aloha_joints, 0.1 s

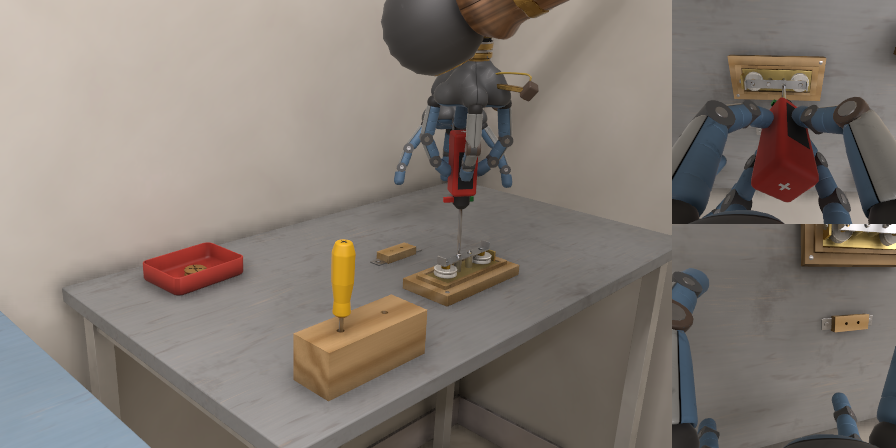R joints 105 94 -132 102 110 -51 -19, 294 -649 126, 0 34 -94, 100 -2 0, 195, tips 0 -110 179, 146 0 158, 0 109 179, -146 0 158. L joints -28 63 -81 86 61 -95 21, 312 -395 216, 0 -3 -100, -1 100 -3, 35, tips 0 26 178, 26 -3 177, -5 -29 178, -29 2 178. Torso joints 516. Base. Camera 496 803 519, 2 -95 -32, -100 -3 2
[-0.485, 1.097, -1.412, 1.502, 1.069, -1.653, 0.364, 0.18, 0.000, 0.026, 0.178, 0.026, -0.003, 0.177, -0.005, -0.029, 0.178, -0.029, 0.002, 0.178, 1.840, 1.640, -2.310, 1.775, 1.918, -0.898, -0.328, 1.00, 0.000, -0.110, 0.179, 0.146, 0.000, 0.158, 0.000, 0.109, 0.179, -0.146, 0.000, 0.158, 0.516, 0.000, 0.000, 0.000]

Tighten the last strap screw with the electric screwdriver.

[-0.486, 1.094, -1.416, 1.498, 1.068, -1.651, 0.362, 0.10, -0.001, 0.005, 0.166, -0.001, -0.004, 0.162, -0.003, 0.001, 0.161, 0.001, 0.002, 0.162, 1.841, 1.641, -2.310, 1.775, 1.918, -0.898, -0.328, 1.00, 0.000, -0.110, 0.179, 0.146, 0.000, 0.157, 0.000, 0.109, 0.179, -0.146, 0.000, 0.158, 0.515, 0.000, 0.000, 0.000]
